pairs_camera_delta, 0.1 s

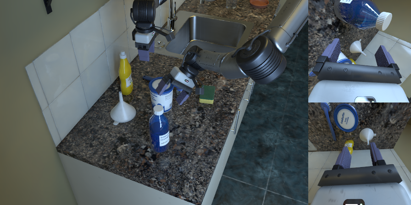R -28 -188 1203, 4 74 67, -29 65 -70, 52. L 60 -27 1192, -56 77 30, -76 -34 -56, 94. Base. Camera 980, -4 -74 -67

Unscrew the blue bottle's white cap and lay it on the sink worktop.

R: position x=+1 y=+0 z=+1 rotation rx=+0.1 ry=+0.0 rz=+0.0 | L: position x=+1 y=+0 z=+1 rotation rx=+0.1 ry=+0.0 rz=+0.0 | base forward=+20 left=+16 turn_left=-4.4
